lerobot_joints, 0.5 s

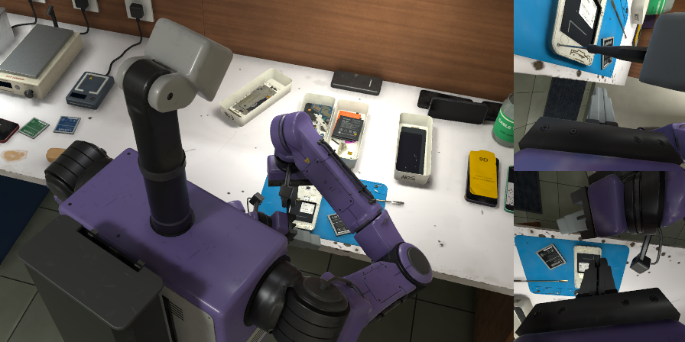R joints 57 16 118 110 -1 153 158, 396 1 95, 0 0 -100, -61 79 0, 7. L joints 8 27 120 129 -16 58 93, 370 -87 33, 57 -67 -47, 23 -42 88, 0. Torso joints 614. Base. Camera -346 -445 1165, 54 39 -75, 58 -81 0
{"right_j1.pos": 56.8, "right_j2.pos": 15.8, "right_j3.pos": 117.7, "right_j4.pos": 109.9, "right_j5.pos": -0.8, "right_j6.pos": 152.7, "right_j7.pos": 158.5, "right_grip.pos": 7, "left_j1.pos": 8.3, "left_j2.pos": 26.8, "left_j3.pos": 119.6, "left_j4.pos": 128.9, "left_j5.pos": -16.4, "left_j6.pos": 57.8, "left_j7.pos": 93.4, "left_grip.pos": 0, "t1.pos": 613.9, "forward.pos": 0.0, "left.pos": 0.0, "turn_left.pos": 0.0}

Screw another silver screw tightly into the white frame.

{"right_j1.pos": 60.1, "right_j2.pos": 16.6, "right_j3.pos": 115.6, "right_j4.pos": 109.5, "right_j5.pos": 5.6, "right_j6.pos": 149.2, "right_j7.pos": 145.1, "right_grip.pos": 0, "left_j1.pos": 8.3, "left_j2.pos": 26.8, "left_j3.pos": 119.6, "left_j4.pos": 128.9, "left_j5.pos": -16.4, "left_j6.pos": 57.9, "left_j7.pos": 93.4, "left_grip.pos": 0, "t1.pos": 613.9, "forward.pos": 0.0, "left.pos": 0.0, "turn_left.pos": 0.0}
